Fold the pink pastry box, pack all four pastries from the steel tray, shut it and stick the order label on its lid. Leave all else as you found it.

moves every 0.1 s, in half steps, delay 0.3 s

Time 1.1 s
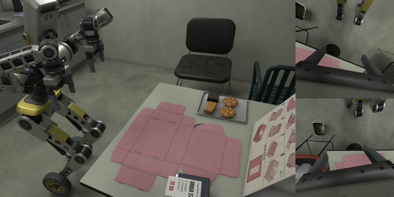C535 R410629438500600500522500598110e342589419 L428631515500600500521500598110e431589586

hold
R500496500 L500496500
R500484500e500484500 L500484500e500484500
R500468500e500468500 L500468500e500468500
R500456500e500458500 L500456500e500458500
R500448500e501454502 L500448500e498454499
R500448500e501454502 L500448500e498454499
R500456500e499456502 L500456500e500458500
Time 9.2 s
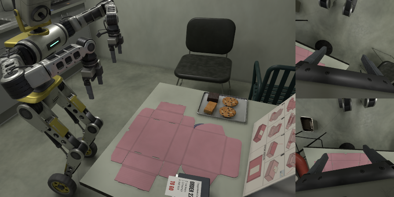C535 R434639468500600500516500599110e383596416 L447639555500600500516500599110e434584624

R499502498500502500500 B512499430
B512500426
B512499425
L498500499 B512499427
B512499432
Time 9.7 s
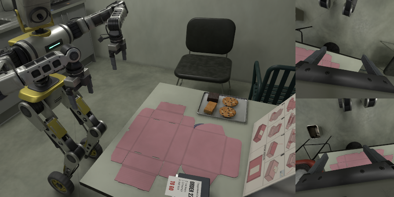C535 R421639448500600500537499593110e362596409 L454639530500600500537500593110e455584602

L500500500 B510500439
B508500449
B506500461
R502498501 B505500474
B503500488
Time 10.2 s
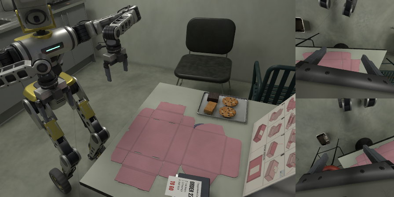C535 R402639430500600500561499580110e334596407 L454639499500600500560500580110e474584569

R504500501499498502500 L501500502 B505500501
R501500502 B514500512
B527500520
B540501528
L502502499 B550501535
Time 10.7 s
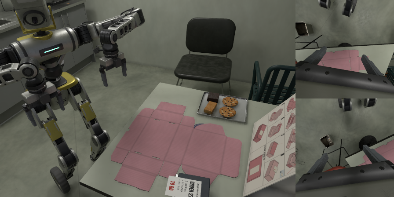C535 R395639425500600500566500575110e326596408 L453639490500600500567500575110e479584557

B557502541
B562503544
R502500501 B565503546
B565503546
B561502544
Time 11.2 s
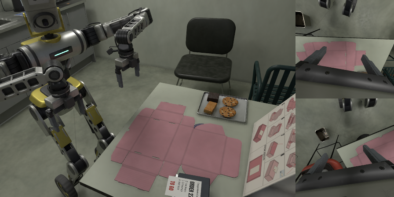C535 R423639415500600500557500582110e356596390 L473639486500600500558500582110e491584556

R500500500 L499500502 B556502540
B548502535
B539501529
B528501521
B515500511
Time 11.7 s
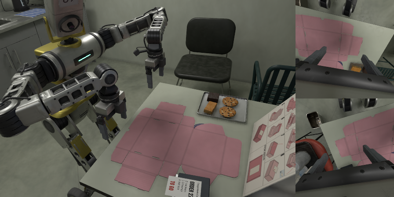C535 R467639405500600500543500590110e405596370 L505639484500600500543500590110e510584556

R496498499 L498498499
R496498501
hold
hold
hold
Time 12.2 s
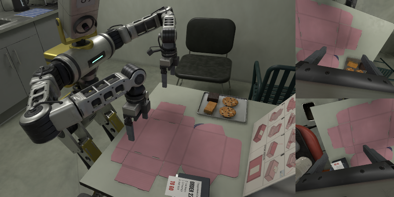C535 R484639403499600500537500593110e425596364 L517639485500600500537500593110e517584557

hold
R487536479504500499483 L506536523496500501483
R477570458507500496465 L513570548491500503466
R472586448510500495500 L514586558490500505500
R471584450510500495484 L514584557491500503483
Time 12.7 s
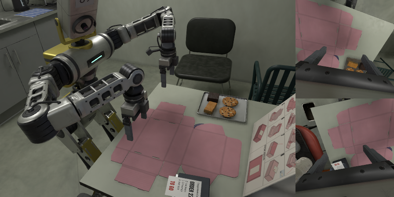C535 R484639404500600500537500593110e424596364 L516639485500600500537500593110e517584557

R473586450509500497500 L514586557491500503500
R475586453509500497492 L513586554491498503492
R480590463507500496500 L512590543493498502500e476532539
R485596474505500497500 L508596530495500503500e488526519
R493600488502500499500e492516500 L504602514e501528498
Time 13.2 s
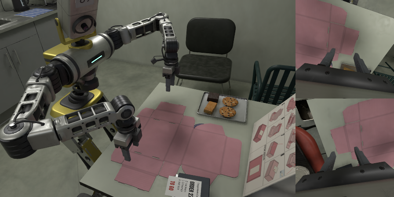C535 R478658392503600508537492593059e408606360 L520658497497600492537508592059e511598574

R499596498e510526503 L501598502498500499500e511530485
R501570502 L499570498
R499544502 L498542499
R500522500 L500522500
R500516500 L500516500
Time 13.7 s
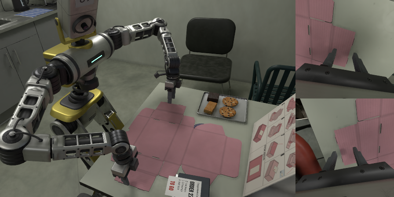C535 R474684385505599513537486592051e404612360 L522684506494599487537514592050e509606578

R500518500
L500516500
hold
hold
R501512504 L499510496
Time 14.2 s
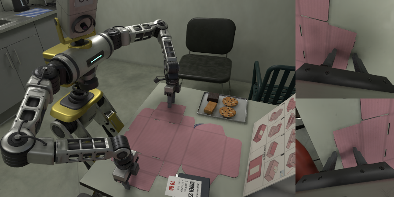C535 R474691385505599512537487592050e405615361 L521691505496599488537513592050e510607576

R502508509 L496506493
R506506516 L493506483
R509506526 L489504476
R509500526 L489500476
R505494518507500498500 L492492485495500503500
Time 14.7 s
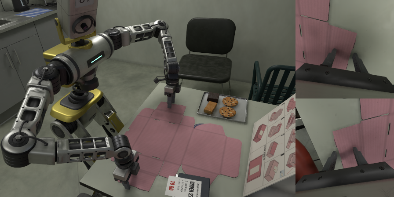C535 R474691386505599511537488592052e405615361 L521691505496599489537512592051e511608576

R504484514512500495500 L493484488488500505500
R506474514519498491500 L494474486481500507500
R507464519524498489500 L493464483476500510500
R510458524524500490507 L492454477474502509506
R513454533 L488452469
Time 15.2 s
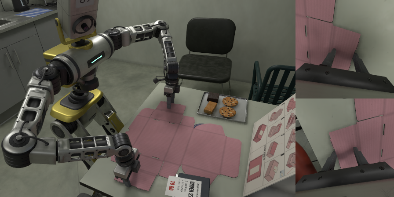C535 R475690388505599513537486592054e406615361 L520690503495599487536514592053e511608575

R515454540507498498500 L484454462493502502500
R518462549498498501500 L479462452504500499500
R519472554491498503500 L478470447512500495500
R515488540493498502500e529500500 L484486462e527486458
Re515494500 L493500483500502500500
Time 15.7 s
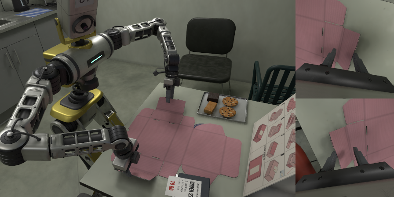C535 R476677392509597522536476590053e403612360 L519678498491597477536524590052e508605579

L497504495498500501510
hold
L499504496498500501489
hold
R502506507502500501500
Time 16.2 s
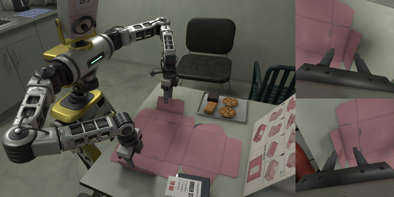C535 R479674397507598517536482591052e409610360 L516674493494598483536518592061e513602572

hold
hold
R501506504
R505502504502500499510 L504500493
R534484500501500496504 L530480478
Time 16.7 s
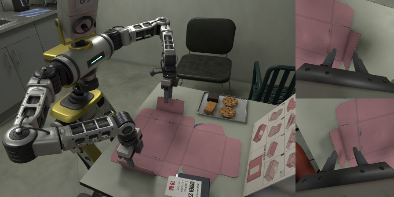C535 R479674398507598516537482591052e409610361 L516674493494598483536518592051e513602572

R564462494496500493514 L561460458502502501511
R585464503487502488500 L578466442507500498500
R590486515480502483521 L577488431507500496515
R583518517478502483500 L570518434507500496500
R569546513484502485500 L559540445507500496500e522508413
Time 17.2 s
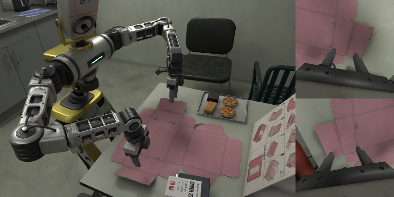C535 R488669397511598514536483592077e414609361 L525669487493599484537517592062e516601567

R544558505490502491500 L535556467e513518443
R521556498 L514560488
R507542498 L502548501501500498500
R502528499 L500530500
R502512499 L498514499
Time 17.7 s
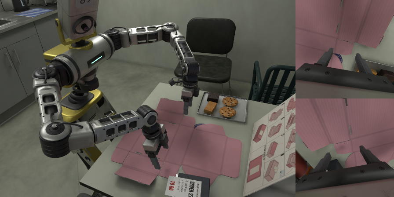C535 R505676400522598500536492593091e430612366 L539676473496599491537510592069e523602546

hold
hold
hold
hold
hold
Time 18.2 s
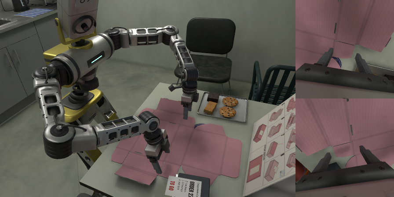C535 R506683400522597499536492593091e431615367 L539683473496600491537510592069e523606544

R505526497 L502524499
R510548495 L503548497
R509548498 L499548496
R505528504 L497528495
R505512512 L495512488
R507504519 L493502481
R506492521 L493490481
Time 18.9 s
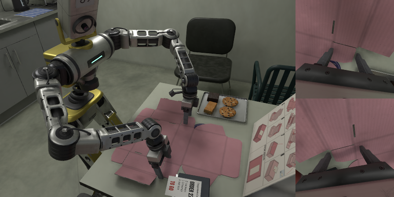C535 R508691400522598499536492593091e433618369 L539691472496600491537510592069e523610542

R506476516 L494476486
R507458519 L493458483
R510452522 L489452480
R512454529 L487454473
R514456536 L485456466
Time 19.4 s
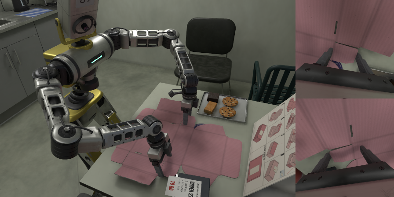C535 R508688401521598497537495593093e435618370 L539688471497600493537508593072e523609540

R514462542 L482462461
R512472537505498497460 L482472461
R497486503504498495460 L487486473
R480502471504498493460 L495498494498500501460
R468512446502500492460 L515504540499500502460
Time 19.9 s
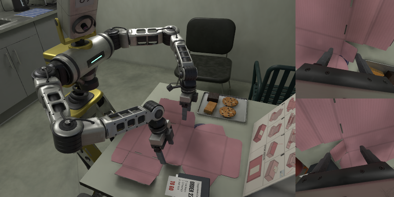C535 R511677406522598497537494593092e438613371 L537677465497600492537508593071e523604538

R466510441502500492464 L529508578499500502460e494498569
R462516434502500494500 L536518595499500502470e490500581
R461524428 L535524586e488506567
R483550447502500499500e466502490 L520550552498500501500e493520536
R511566478504500499500e503528505 L506564514
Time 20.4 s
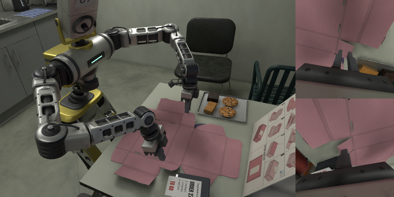C535 R505675396528596498536492593000e428612366 L540676474497600492537508593003e523603543

R524544511507498498500e516530509 L494544484493500502500
R519512533511498497500 L486508464488500505500
R522474551517498499500 L480472448484500506500
R529456563520498504500 L475454436484500506500
R536466576520496510500 L469464422486500506500
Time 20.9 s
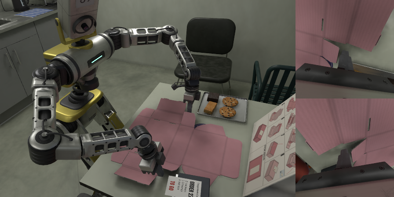C535 R503687389529596501535488593000e421616364 L543687481495599489537512592000e521608551

R535480569517496513500 L470482426490500505500
R532500566512496514500 L472502433
R530518559508498515500 L475520438
R525534547507498517500 L480534450
R519542535507498517500 L486540462
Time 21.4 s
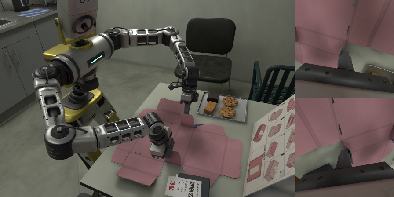C535 R512679406522596518534475591000e432616368 L536679463490597477536525590000e523607545

R512540522 L490540476498500499500
R507534512501498504500 L493534488
R503518505 L497518495
R502506501500500500500
R500502500
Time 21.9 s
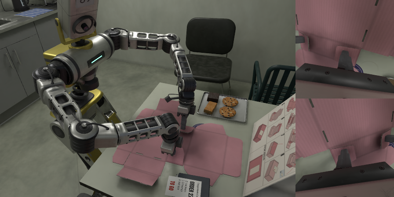C535 R517688416510597524536474590000e445621377 L531688452490597476536526590000e523613533

hold
R499498498498500499500 L501496502502500501500
R494474484491500503500 L507474517512500495500e503472497
R488448465481500509500 L515448534521500492500e504450499
R480436448474500511500 L520438550524500489500e504446507
R475440444476500511514e500472492 L517440560524500490500e501450519
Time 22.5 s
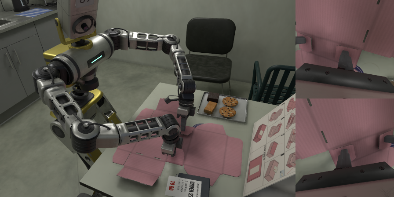C535 R517689416509597523536476590000e446622378 L531689453490597478536524590000e523614532

R477444466484500510500e497460491 L486442546516500494500
R480450498495500509520e503460497 L444448525
R481466530501500511500e509478505 L412474513502500499500
R479490550503500511512e514496510 L397500510502500499500
R477506556501500511500 L389516508504500501500
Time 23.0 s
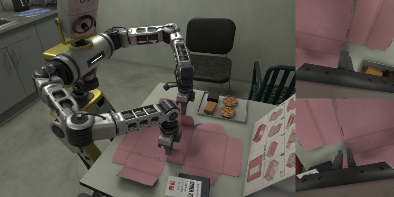C535 R512675406501600505537495593014e445612376 L533674464498600495537506593000e523601536

R477510556502500509515 L387514508
R476522551502500509500 L387516508502500501500
R477534543501500511513 L389518508
R480546532501500511500 L388518504502500501500
R483552520503500509512 L390520496
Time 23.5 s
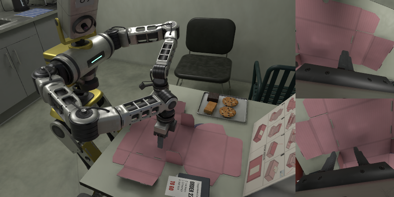C535 R506671417492600506537497593056e449609378 L506673467499600497537503593000e523598536

R484556512503500509500 L397524475502500501500e487518406
R485556508502498509500 L403530456502500501500
R490548505 L412532440502500499500
R493536504 L420534434
R495528503 L435528439
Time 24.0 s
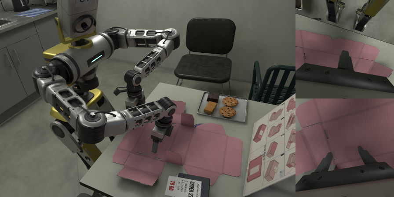C535 R501683425483598508537499593081e452616382 L477678466499600499537502593000e522602519

R495524503 L451522454
R496526501 L474512475
L492504491
hold
L502500499
